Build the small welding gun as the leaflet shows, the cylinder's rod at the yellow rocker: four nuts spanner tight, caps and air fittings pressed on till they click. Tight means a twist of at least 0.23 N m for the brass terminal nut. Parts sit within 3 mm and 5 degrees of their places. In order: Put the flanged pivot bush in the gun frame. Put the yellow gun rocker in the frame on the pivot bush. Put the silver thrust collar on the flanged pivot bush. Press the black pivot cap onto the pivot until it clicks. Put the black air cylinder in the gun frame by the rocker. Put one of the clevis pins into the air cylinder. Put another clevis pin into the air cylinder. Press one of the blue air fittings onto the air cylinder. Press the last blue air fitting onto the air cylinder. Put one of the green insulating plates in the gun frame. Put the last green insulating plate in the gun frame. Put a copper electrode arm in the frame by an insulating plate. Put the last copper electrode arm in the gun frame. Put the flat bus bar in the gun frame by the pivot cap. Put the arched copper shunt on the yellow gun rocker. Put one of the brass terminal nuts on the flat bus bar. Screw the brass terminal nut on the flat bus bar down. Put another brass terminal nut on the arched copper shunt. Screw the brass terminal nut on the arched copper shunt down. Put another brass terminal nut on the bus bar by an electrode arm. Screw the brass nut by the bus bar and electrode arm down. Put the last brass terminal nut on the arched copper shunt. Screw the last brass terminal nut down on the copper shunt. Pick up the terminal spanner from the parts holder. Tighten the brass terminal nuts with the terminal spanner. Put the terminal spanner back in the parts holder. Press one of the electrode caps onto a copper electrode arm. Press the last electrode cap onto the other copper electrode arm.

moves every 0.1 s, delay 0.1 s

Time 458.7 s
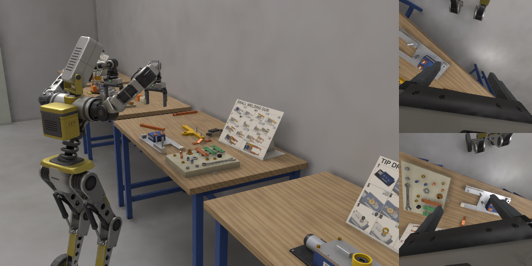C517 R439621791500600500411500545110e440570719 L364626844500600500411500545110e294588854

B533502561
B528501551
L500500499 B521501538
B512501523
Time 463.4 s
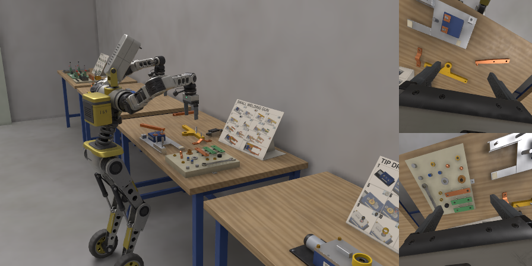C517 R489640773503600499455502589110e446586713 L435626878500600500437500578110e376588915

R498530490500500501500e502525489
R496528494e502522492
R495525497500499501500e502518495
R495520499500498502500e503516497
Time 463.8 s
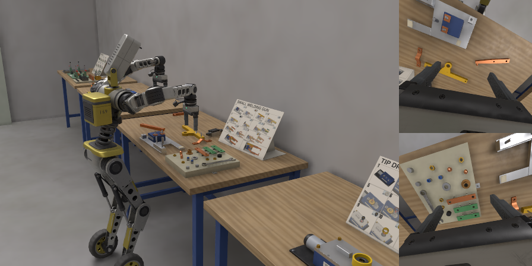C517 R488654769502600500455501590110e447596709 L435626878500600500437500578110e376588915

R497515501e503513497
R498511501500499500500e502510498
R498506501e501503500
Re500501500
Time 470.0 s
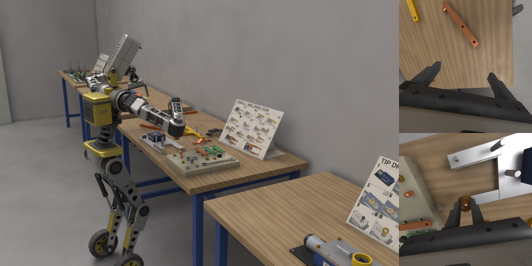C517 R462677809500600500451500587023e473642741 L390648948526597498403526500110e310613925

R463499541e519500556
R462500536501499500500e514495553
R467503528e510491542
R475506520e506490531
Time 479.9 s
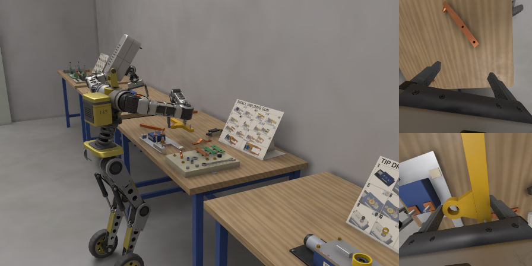C517 R459673850500600500588500548101e481631784 L391649948526597498403526500110e310613925

R474492460500498500500e505494471
R474497460500498500500e503501471
R476503463500498500500e501503474
R485513477e499506483
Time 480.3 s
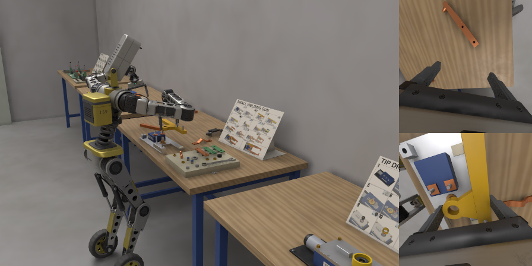C517 R449673834500600500586500550101e482631771 L390649948526597498403526500110e310613925

R493520491500499500500e498511491
R497515498e499507496
R499505499
R500500500
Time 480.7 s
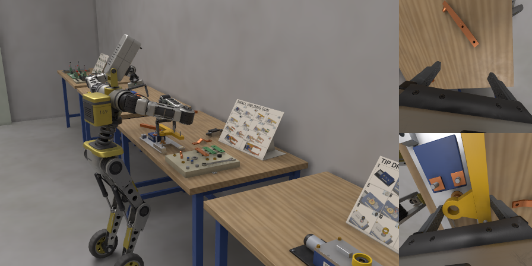C517 R447680832500600500586500551101e482634769 L390649948526597498403526500110e310613925

hold
hold
hold
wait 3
R500505500501500499500
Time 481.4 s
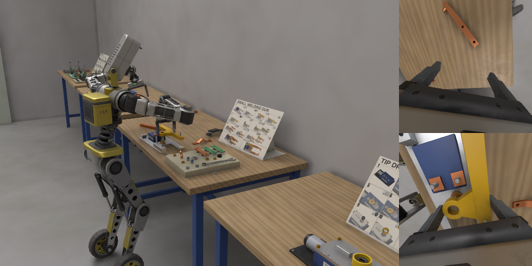C517 R447680832500600500586500551101e482634769 L391649948526597498403526500110e310613925

R500513500
R500515500
R500513500501500500500
R500511500
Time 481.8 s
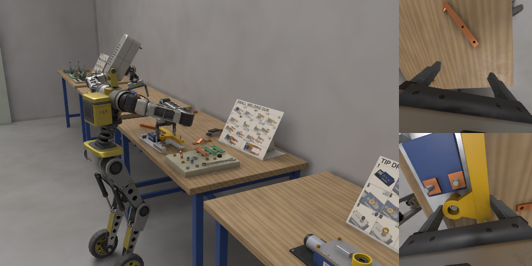C517 R447687832500600501586500551101e481637768 L391649948526597498403526500110e310613925

R501510500
R500510500
R500509500
R500504500
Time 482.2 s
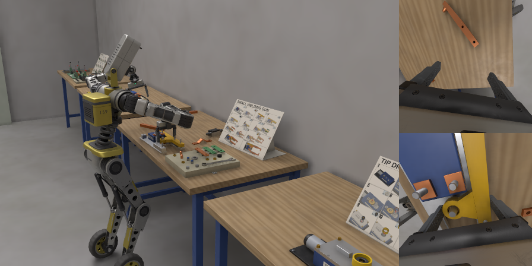C517 R448692832500600501586500551101e480639767 L391649948526597498403526500110e310613925

R499500500
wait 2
R500501500500500500510
hold
R500501500
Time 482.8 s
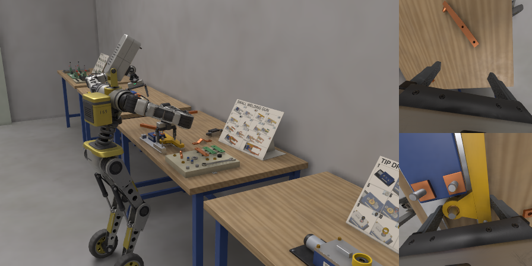C517 R448693832500600501586500551110e480639767 L390648948526597498403526500110e310613925

hold
R500492500
R500477500
R500466500
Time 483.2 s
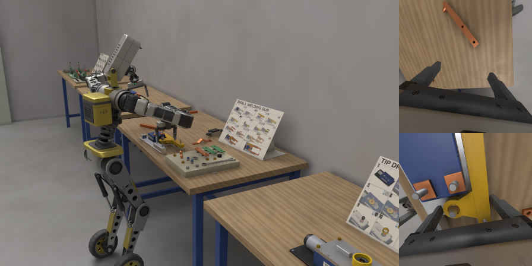C517 R448688832500600501586500551110e481638767 L390649948526597498403526500110e310613925

R500460500
R506464492500502500500
R517473479500505500500
R526485468499507500460
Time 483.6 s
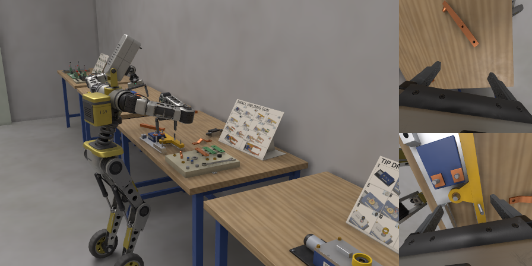C517 R451673828500600501588499548110e482630763 L390649948526597498403526500110e310613925

R530495462499508500460
R530501459500509500460
R528503457500509500500
R527504457500509500500
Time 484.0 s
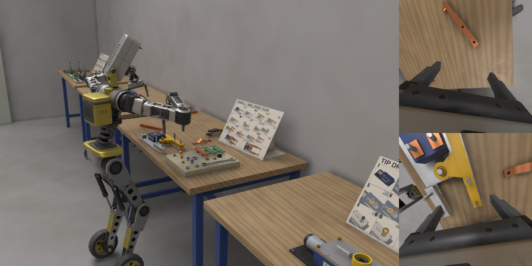C517 R464672810500600501593499536108e476626739 L390648948526597498403526500110e310613925

R526505456499509500460
R525505455499509500473
R524505454500509500500
R523505453500509500500
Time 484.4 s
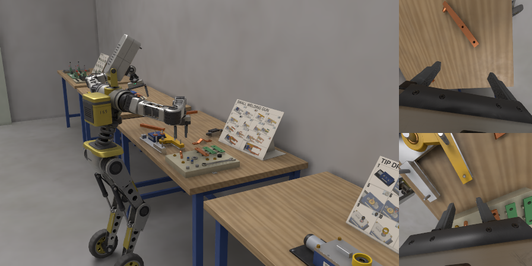C517 R475674790500600501597500523050e463619718 L390649948526597498403526500110e310613925

R521504453500509500500
R521504453499509500500
R521505453499509499500e472488482
R521505454500509499500e473491484
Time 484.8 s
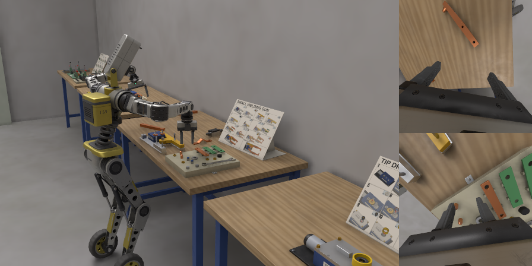C517 R485677769500600500600500509050e448612707 L390649948526597498403526500110e310613925

R521504454500509500500
R518507459500507500500
R513513469500505500500
R508512481499504500500
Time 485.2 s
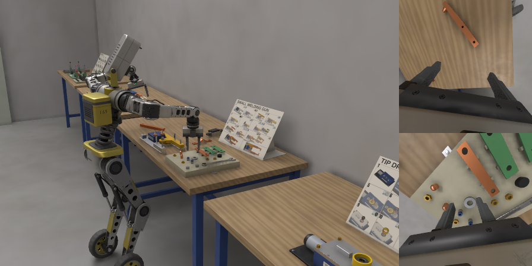C517 R493680751500600501600500498050e441609703 L390648948526597498403526500110e310613925

R504506492
hold
hold
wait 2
R500507500
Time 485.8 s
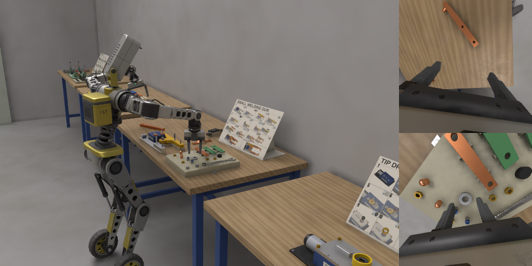C517 R494682749500600500600500496050e441609703 L390649948526597498403526500110e310613925

R500515500
R500518500
R500516500
R500509500
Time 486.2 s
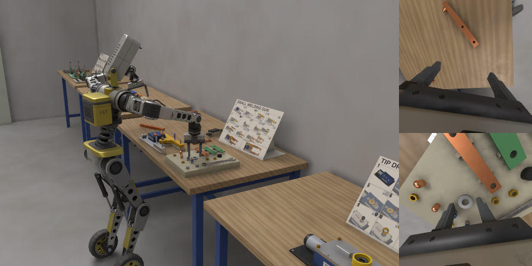C517 R494688749500600500600500496050e443609704 L390648948526597498403526500110e310613925

hold
hold
R499500500501500500460
R500500500501500500460
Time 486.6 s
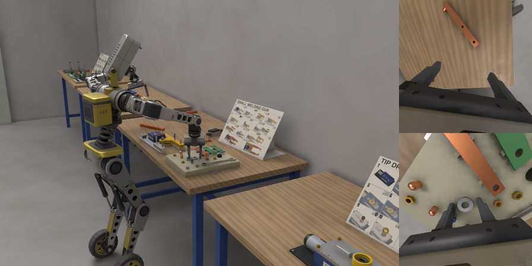C517 R494689749500600501600500496038e443609704 L390649948526597498403526500110e310613925

R500500500500500500462
hold
hold
hold
R499485502
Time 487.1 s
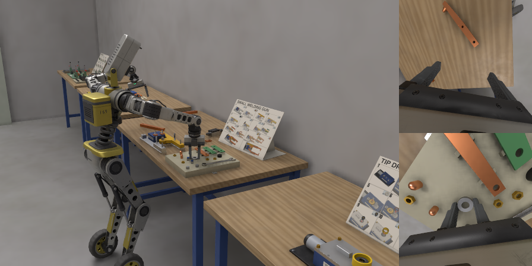C517 R494689749500600501600500496035e443609704 L390648948526597498403526500110e310613925

R497472507
R489475521
R483485536500499500500
R479492544
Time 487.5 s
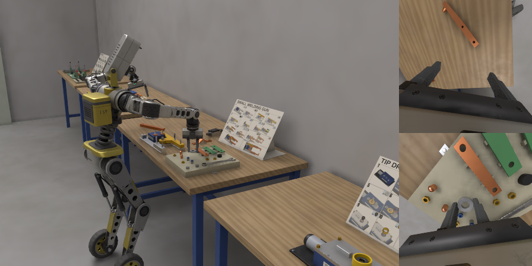C517 R489680758501600501600499497035e443609704 L390648948526597498403526500110e310613925

R478494546
R478495546500499500500
R478495545
R477495545
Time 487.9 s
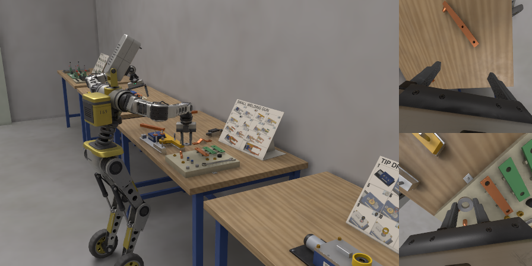C517 R479677778501600500600499498035e454615711 L390648948526597498403526500110e310613925

R477495546501499501500
R477495546e534517533
R476495545500499500500
R475495544
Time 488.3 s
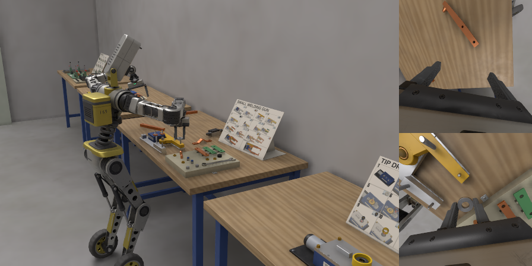C517 R469675799500600500600500499035e469622726 L390648948526597498403526500110e310613925

R473496543
R470495540501499500500
R467496538
R464503535
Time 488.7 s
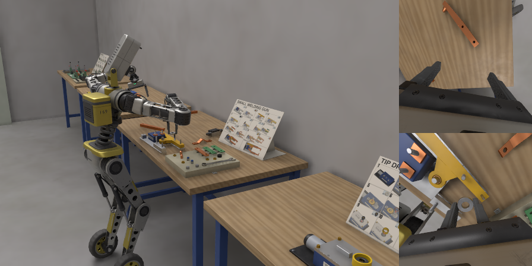C517 R455673817501600501600499500035e480629749 L390648948526597498403526500110e310613925

R465511531e508511551
R472516523500499501500
R482517515
R491513507
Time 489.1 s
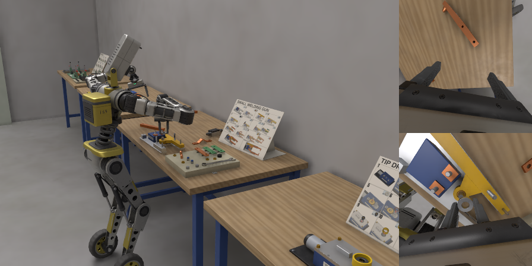C517 R443679827500600500600500501035e481634767 L390649948526597498403526500110e310613925

R497506503
hold
R500500500
hold
R500500500
hold
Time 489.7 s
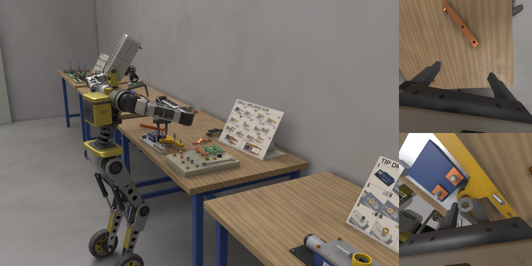C517 R442681828500600501600500501035e481635768 L390649948526597498403526500110e310613925

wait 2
R500505500
R500511500
R500512499
R500511499
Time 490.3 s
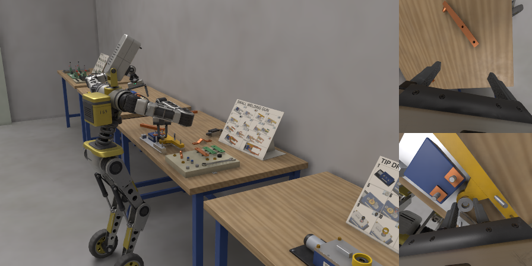C517 R442685828500600501600500501035e481637767 L390649948526597498403526500110e310613925

R500510500501500500500
R500510500
R500506500
hold
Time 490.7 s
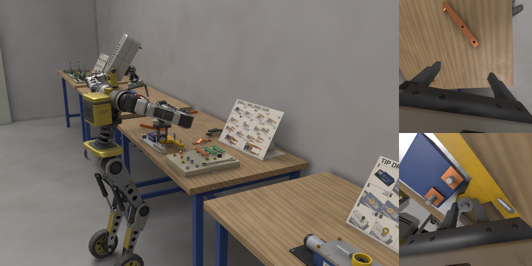C517 R442688828500600501600500501035e480639766 L390648948526597498403526500110e310613925

hold
R500501500500500500511
hold
hold
hold
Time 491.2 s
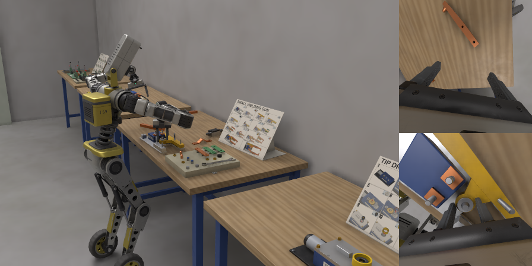C517 R442688828500600502600500501046e480639766 L390649948526597498403526500110e310613925

R500493500
R500478500
R502467499
R505464496
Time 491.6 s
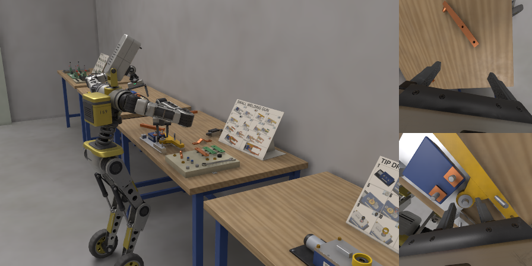C517 R442680828500600502600500501046e481635767 L390649948526597498403526500110e310613925

R515471488
R529484477499501500500
R538495470499501500496
R539501468
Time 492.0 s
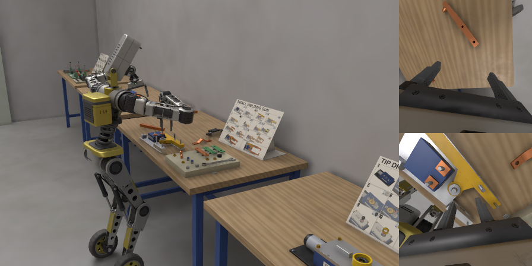C517 R456672817500600501600500500042e480629752 L391648948526597498403526500110e310613925

R539504468
R539504467
R538505467500501500500
R538505468
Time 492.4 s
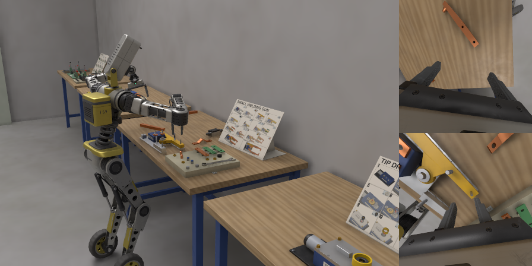C517 R471673804500600501600500500042e473625732 L390648948526597498403526500110e310613925

R539505468
R539505467499501499500
R538505467
R538505468
